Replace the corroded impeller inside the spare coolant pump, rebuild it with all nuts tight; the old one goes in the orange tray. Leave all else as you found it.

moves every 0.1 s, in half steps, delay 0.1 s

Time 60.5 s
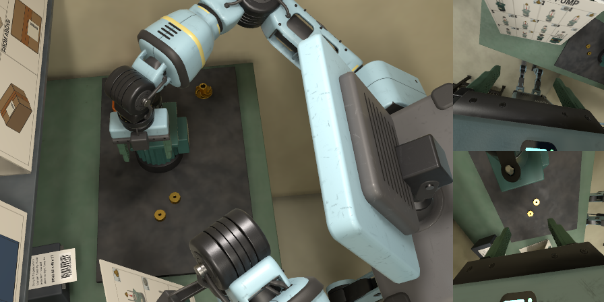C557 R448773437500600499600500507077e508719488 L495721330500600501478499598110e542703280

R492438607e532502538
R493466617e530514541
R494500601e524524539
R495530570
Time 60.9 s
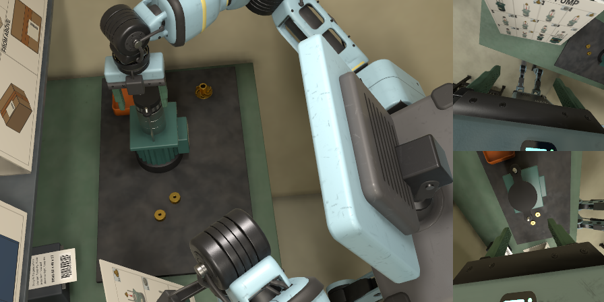C557 R447762461500600499600500506077e515721497 L495721330500600501478499598110e542703280

R496536537
hold
R500504500502500501500
hold
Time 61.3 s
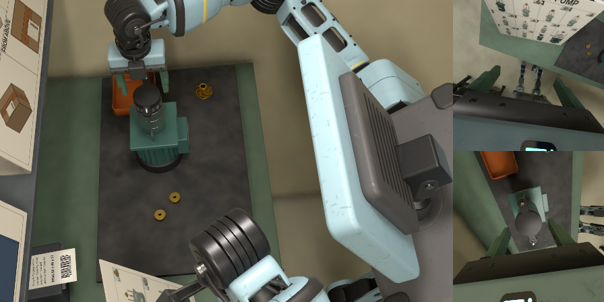C557 R447767468500600499600500507077e516724499 L495721330500600501478499598110e542703280

R500500500
hold
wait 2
R500516500
R500532500
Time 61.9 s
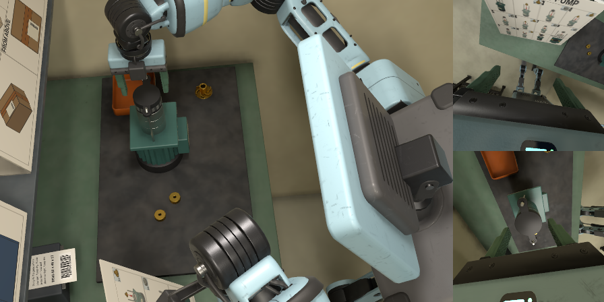C557 R447767467500600500600500507077e516724499 L495721330500600501478499598110e542703280

R500536500
R500528500
R500516500
R500506500500500500473
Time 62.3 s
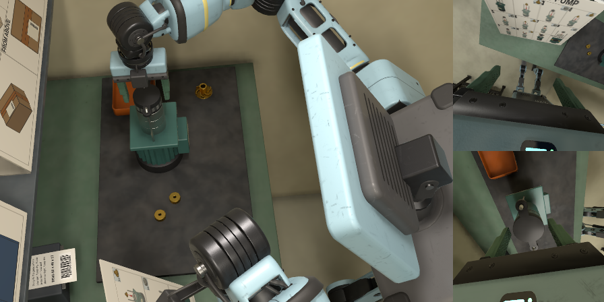C557 R447774467500600500600500507077e516726500 L495721330500600501478499598110e542703280

hold
hold
hold
hold
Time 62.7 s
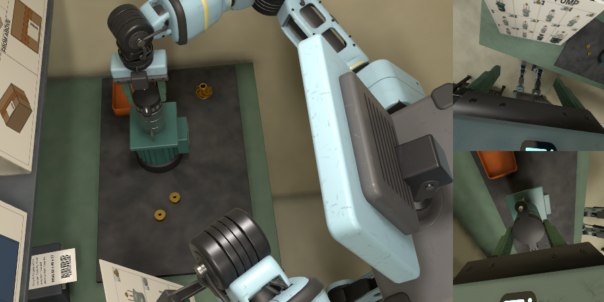C557 R447774467500600500600500507059e516726500 L495721330500600501478499598110e542703280

hold
R500486500
R500468500
R501446498
R502432494
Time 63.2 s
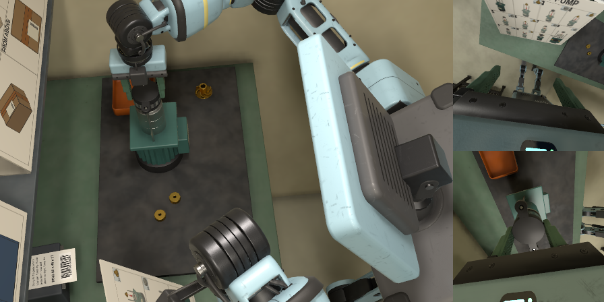C557 R447770467500600500600500507059e516725500 L495721330500600501478499598110e542703280

R509434467
R518452437e492476477
R527480406
R533512391
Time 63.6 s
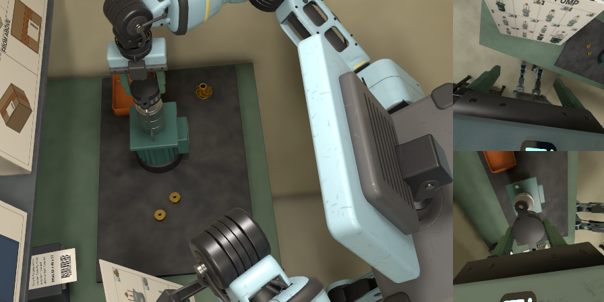C557 R450758455500600500600500507059e515718494 L495721330500600501478499598110e542703280

R534536387
R533554391
R531570402e470502469
R529582408e466510468
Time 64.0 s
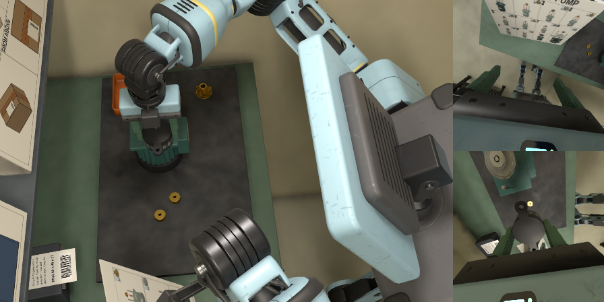C557 R457769431500600501600500507059e510715487 L495721330500600501478499598110e542703280

R523594419
R522604427
R519610442
R516618453
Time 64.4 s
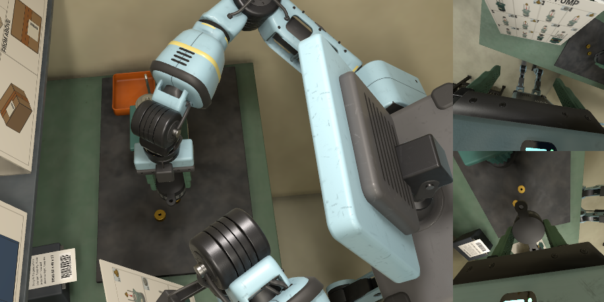C557 R462790416500600501600500507059e502719479 L495721330500600501478499598110e542703280

R512624466e457560477
R507624476e457576484
R504610488e467572491
R502590494e476564495
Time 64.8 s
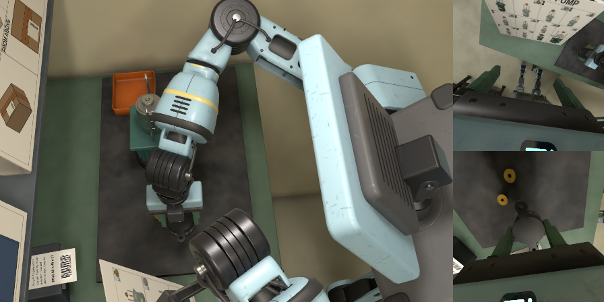C557 R463816410500600500600500507059e493732474 L495721330500600501478499598110e542703280

R503564500
R502540501
R500518500
hold
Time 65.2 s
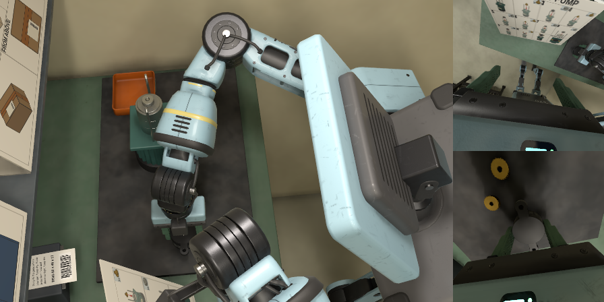C557 R464825410500600500600500507059e491738474 L495721330500600501478499598110e542703280

hold
hold
R500502500500500500518
hold
hold
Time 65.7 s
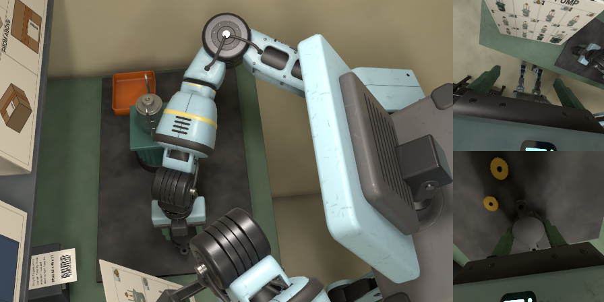C557 R464825410500600500600500507075e491738474 L495721330500600501478499598110e542703280

hold
R500488500500502500500
R500468500500508500500
R499442502500534500500
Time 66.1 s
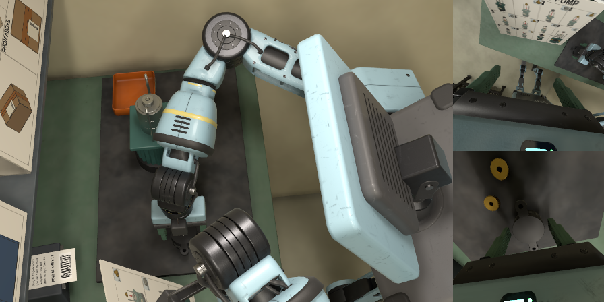C557 R464822410500600500600500504077e492736474 L495721330500600501478499598110e542703280

R498416503501572498500
R497398508501602498500e524452515
R495392514501612498500
R491392523500614500460
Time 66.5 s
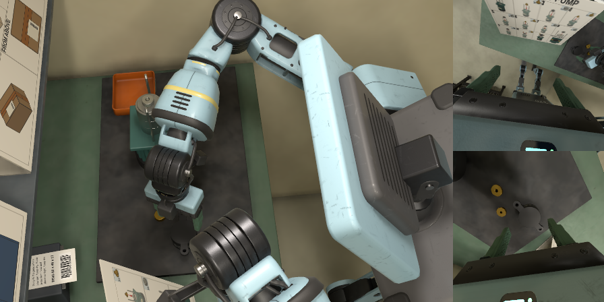C557 R463802412500600500581500441077e497726477 L495721330500600501478499598110e542703280

R490396532503616500460
R488402541503614500468e538454519
R484404550503614500500e538462522
R480412562501616498500e540466523
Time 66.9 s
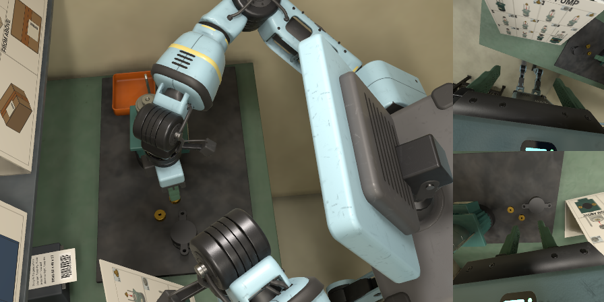C557 R461782419500600500518500402035e504717480 L495721330500600501478499598110e542703280

R476422571501616498500e540470523
R475432580502614501500e538476522
R472444588503614500500e535482523
R471460597501614498500e529490521
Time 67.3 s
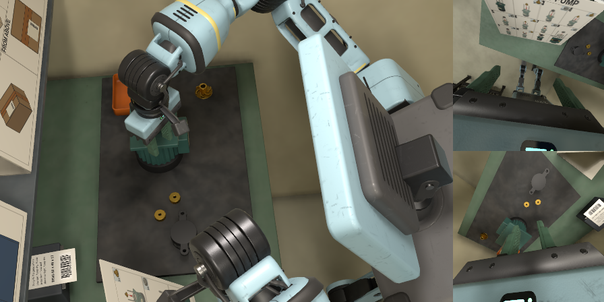C557 R455764438500600500428500430035e514710487 L495721330500600501478499598110e542703280

R469474603503616500500e527494521
R468496604503616500500e519502521
R468516600502614501500e512508521
R475538583502606501500
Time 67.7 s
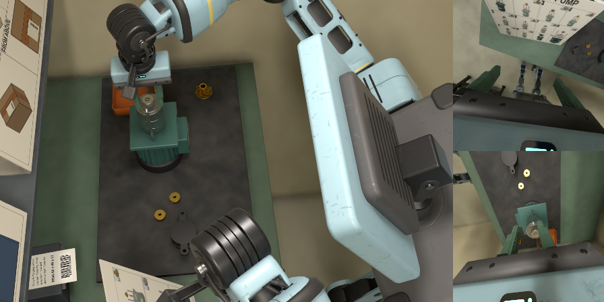C557 R450762457500600500400500499035e518710491 L495721330500600501478499598110e542703280

R485552553503588500500
R491548526503562500500
R497524508500528500500
hold
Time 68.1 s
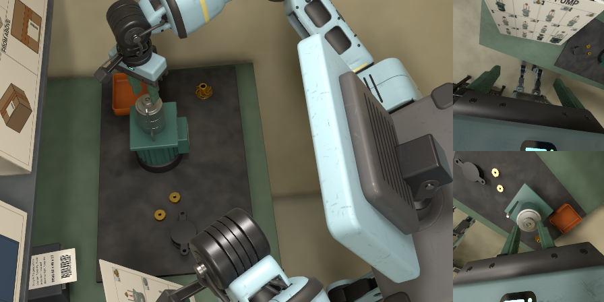C557 R447771467500600500416500554035e519712493 L495721330500600501478499598110e542703280

hold
hold
hold
R500506500502530501500
R500514500502558501500
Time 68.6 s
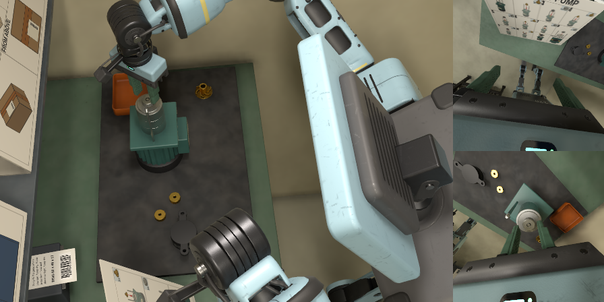C557 R447772467500600500417500556035e519712493 L495721330500600501478499598110e542703280

R502516501500546500500e500500500
R502516501500520500500
R500516500500508500500
R500514500500502500500
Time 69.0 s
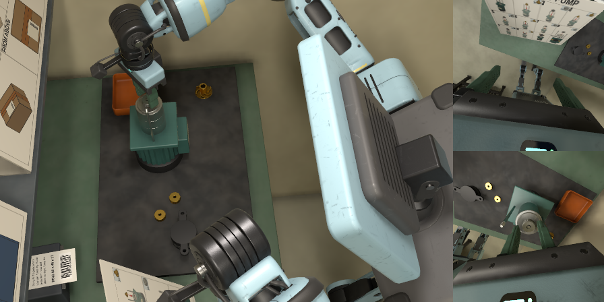C557 R447775468500600500436500577035e519712493 L495721330500600501478499598110e542703280

R501508498
R500502500500500500480
R500500500500500500500
R500500500
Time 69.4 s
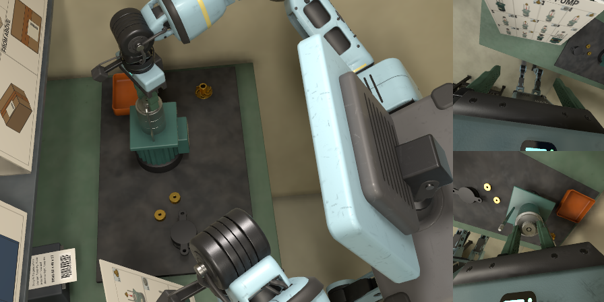C557 R447777468500600500437500578025e519712493 L495721330500600501478499598110e542703280

hold
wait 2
R501500498498450499500
R501500498498400499500
R501500498498382499500
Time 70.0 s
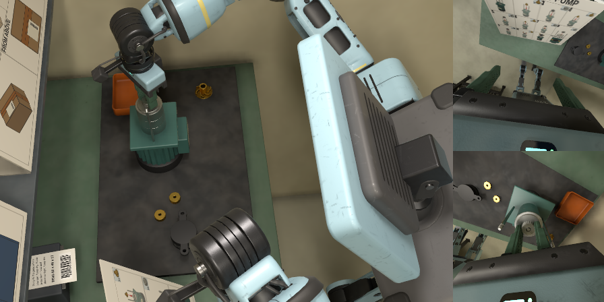C557 R447777468500600500427500568025e519713494 L495721330500600501478499598110e542703280

R501500498498382499500e496526517
R501500498498380499500
R503500500498382499500
R503500500498382499500
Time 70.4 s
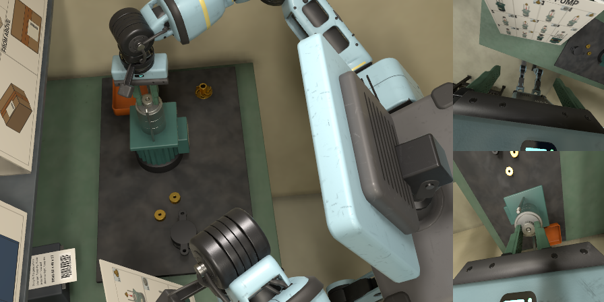C557 R447777468500600500401500486025e518717497 L495721330500600501478499598110e542703280

R503500500498382499500e496522509
R503500500500382500500
R503500500500380500500
R503500500498380499500
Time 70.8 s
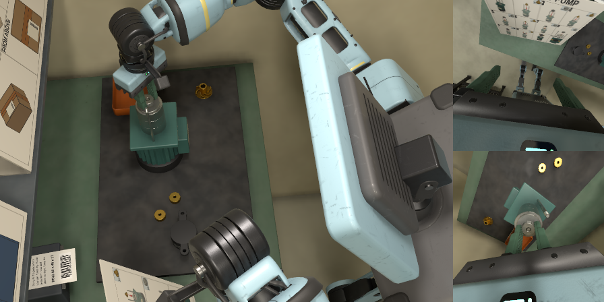C557 R447776467500600500458500409025e517722499 L495721330500600501478499598110e542703280

R502500501500382497500e495518507
R502500501500382500500
R502500501500382500500
R502500501500382500500
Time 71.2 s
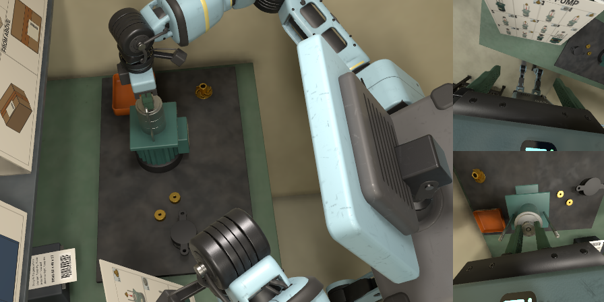C557 R447776467499600500544501410025e517725500 L495721330500600501478499598110e542703280

R502498501500382500500
R502498501500382500500e497514505
R502498501500380500500
R502498501500380500500
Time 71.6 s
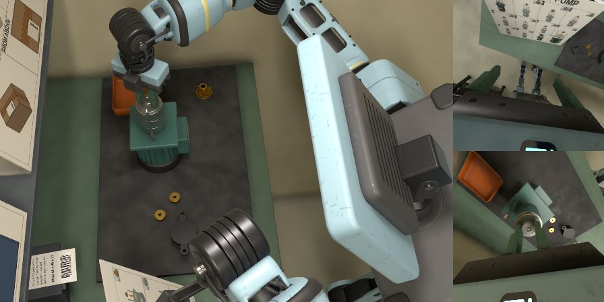C557 R447776467499600500594501467025e516727501 L495721330500600501478499598110e542703280

R502498501500382500500
R502498501500382500500e498510503
R502498501500380500500
R500498500500380500500
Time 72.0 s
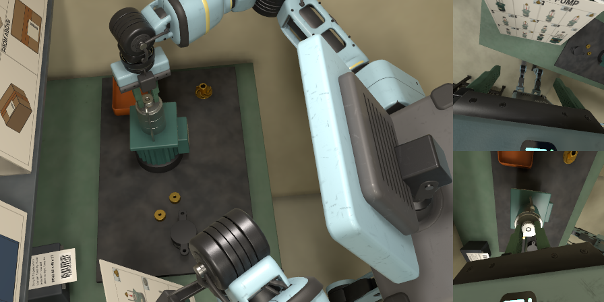C557 R447776467499600500579501562025e516729502 L495721330500600501478499598110e542703280

R500498500500382500500e494512501
R500498500500382500500
R500498500500388500514
R500498500500430500511
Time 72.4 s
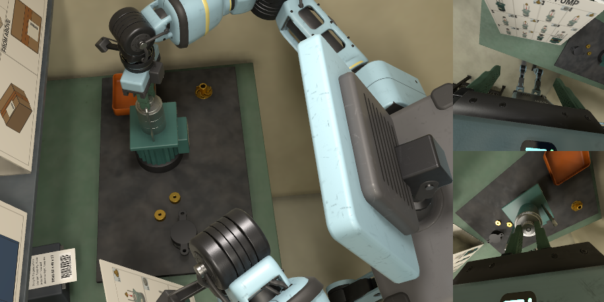C557 R447776467500600500513500599025e515731502 L495721330500600501478499598110e542703280

hold
hold
R500502500501508498500
R500502500500548500500
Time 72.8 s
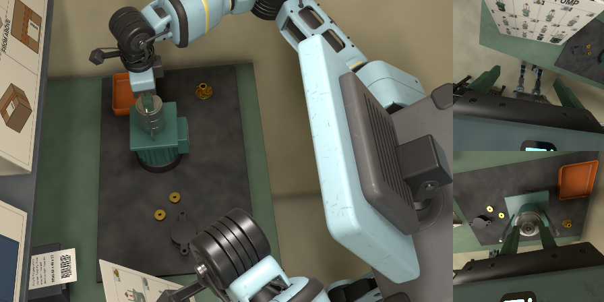C557 R447776467500600500482500598039e515731502 L495721330500600501478499598110e542703280

R500500500500592500500e502500501
R500500500500612500500
R500500500500614500500
R500500500500616500500
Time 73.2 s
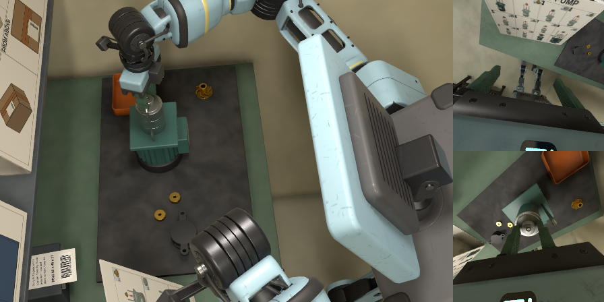C557 R447776467500600500537500593036e515730502 L495721330500600501478499598110e542703280

R500500500500616500500
R500500500500616500500e501494498
R500500500500616500500
R500500500500616500500
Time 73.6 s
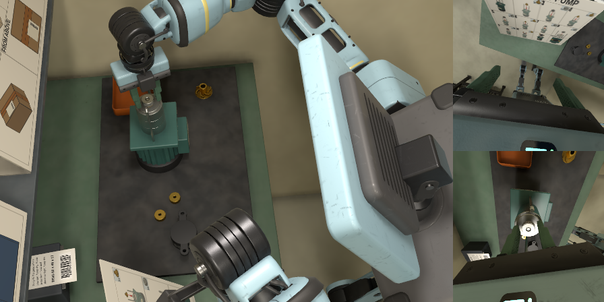C557 R447776467500600500595500531036e516728501 L495721330500600501478499598110e542703280

R500498500502616501500e500494497
R500500500501616498500
R500502500500616500500
R500500500502616501500
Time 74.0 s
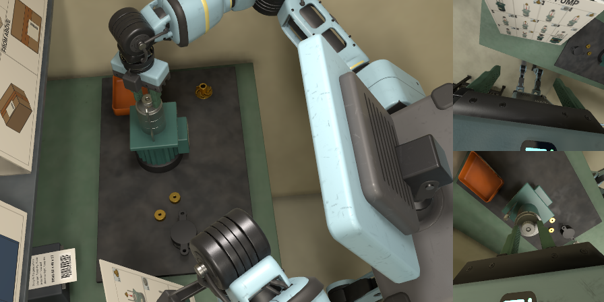C557 R447776467500600500579500438036e516725500 L495721330500600501478499598110e542703280

R503500500500608500500
R500498500500568500500
R500500500500524500500
hold
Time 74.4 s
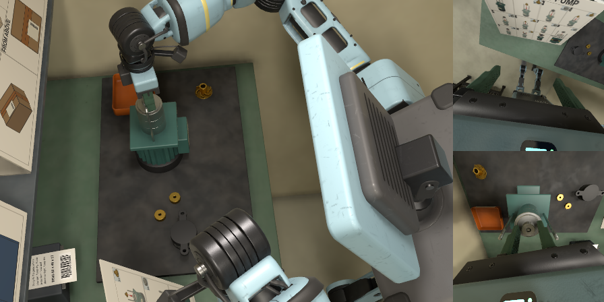C557 R447776467500600500527500404036e517723499 L495721330500600501478499598110e542703280

hold
hold
R500500500500500500480
hold
hold
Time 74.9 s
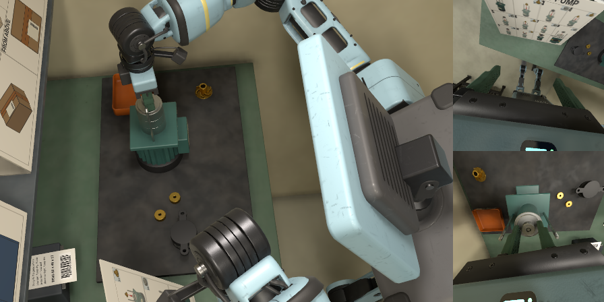C557 R447776467500600500527500404027e517723499 L495721330500600501478499598110e542703280

hold
R500500500500474500500e498510503
R500500500500426500500
R500500500500394500500
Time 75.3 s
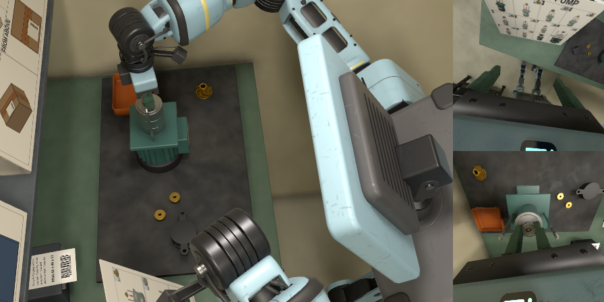C557 R447776468500600500541500409025e517725500 L495721330500600501478499598110e542703280

R500500500500386500500
R500500500500386500500
R500500500500384500500e497514505
R500500500498382499500
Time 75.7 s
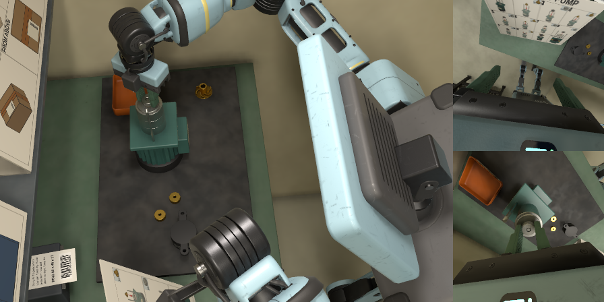C557 R447776468500600501596500471025e516727501 L495721330500600501478499598110e542703280

R500500500498384499500
R498500499498384499500
R498500499500384500500e496512502
R500500500500382500500
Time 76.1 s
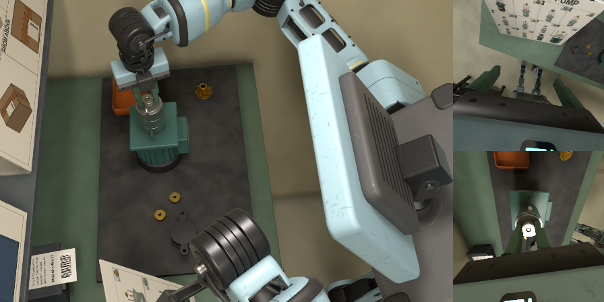C557 R447776468500600500584500555025e516729501 L495721330500600501478499598110e542703280

R500500500498384499500
R500500500498382499500
R500500500500384500500e496510502
R500500500500410500515
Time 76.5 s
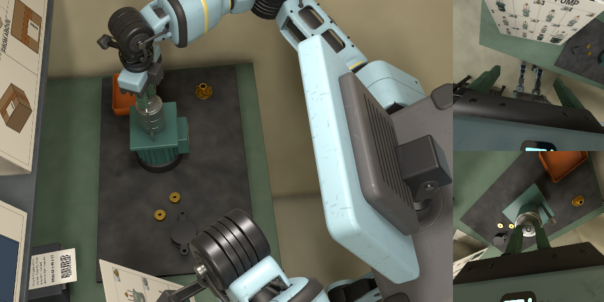C557 R447776467500600500512500599025e515731502 L495721330500600501478499598110e542703280

R500500500500456500510
hold
hold
R500500500500526500500
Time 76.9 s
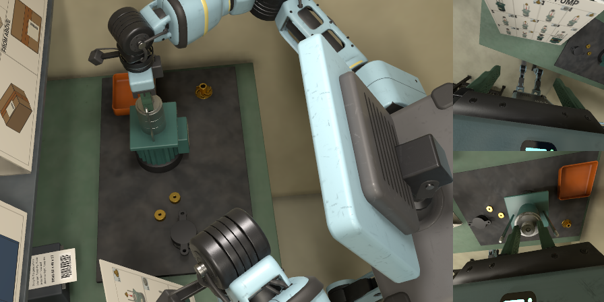C557 R447776467500600500481500598035e515731502 L495721330500600501478499598110e542703280

R500500500500572500500
R501498498500604500500
R501498498500614500500e503496500
R500500500500614500500
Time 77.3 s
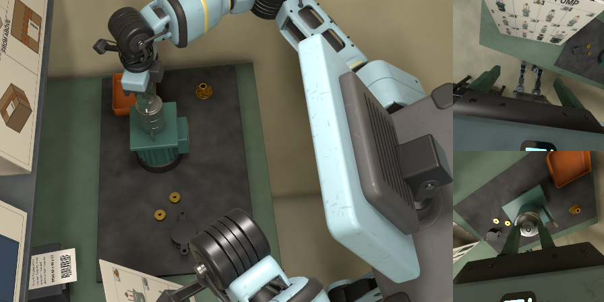C557 R447776467500600500536500593035e515729501 L495721330500600501478499598110e542703280

R499502502500618500500
R500500500502616501500
R502500501500616500500e500498500
R500498500500614500500
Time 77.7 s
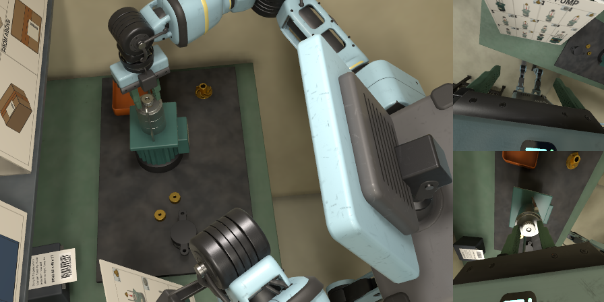C557 R447776467500600501595500532035e516728501 L495721330500600501478499598110e542703280

R500500500500616500500
R500500500502616501500
R500500500500614500500
R500500500500614500500e500494497
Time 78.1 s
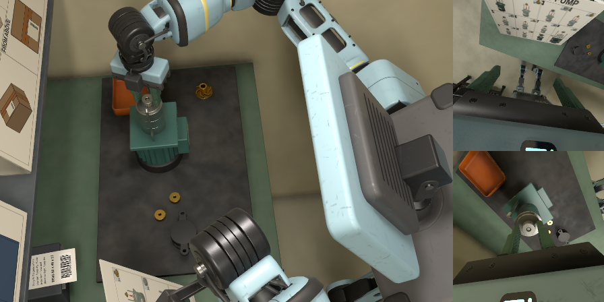C557 R447776467500600501586501449035e516725500 L495721330500600501478499598110e542703280

R500500500500616500500
R500502500500616500500
R500500500500614500500
R500500500501614498500e502488494
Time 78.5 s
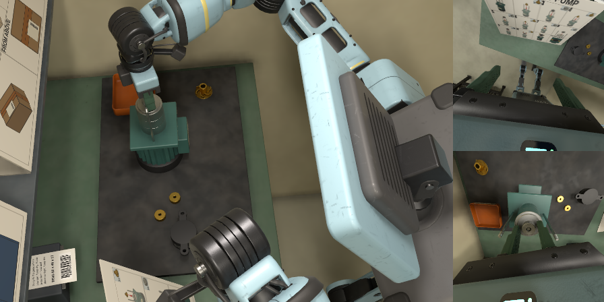C557 R447776467500600500527500404035e517724500 L495721330500600501478499598110e542703280

R500500500502616501500
R500500500502614501500
R501498498500614500500e502488494
R500500500500614500500
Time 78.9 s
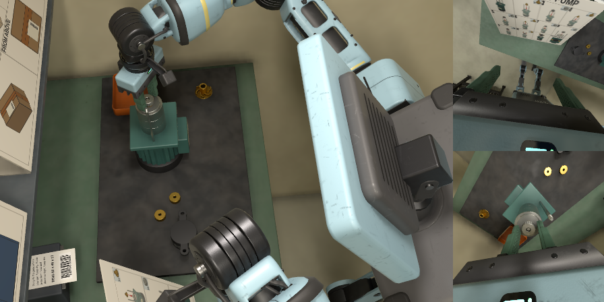C557 R447776468500600500445500417035e517721498 L495721330500600501478499598110e542703280

R500502500501616498500
R500500500500614500500
R498498499500616500500e503484492
R500500500500616500500
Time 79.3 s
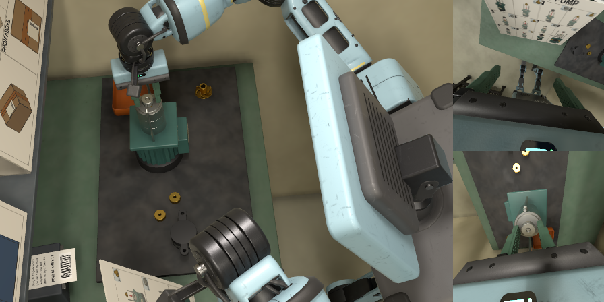C557 R447776467500600500401500488035e518717496 L495721330500600501478499598110e542703280

R500500500500616500500
R500500500501590498481
R500500500500544500500
hold
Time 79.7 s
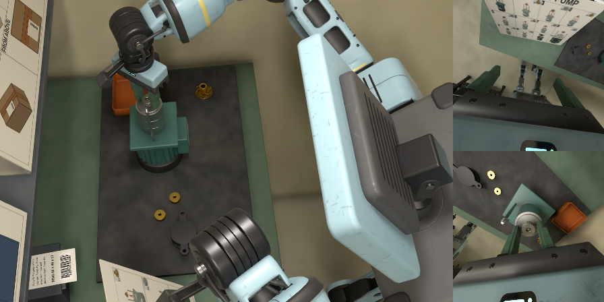C557 R447776467500600500424500565026e518713494 L495721330500600501478499598110e542703280

R500500500500500500500
R500500500500474500500
R500500500500428500500e496520512
R500500500500396500500
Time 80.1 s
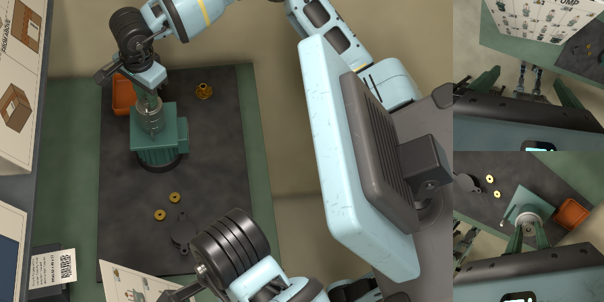C557 R447776467500600500420500560025e518713494 L495721330500600501478499598110e542703280

R500500500500386500500
R500500500500386500500
R500500500500386500500
R500500500500384500500e496522512
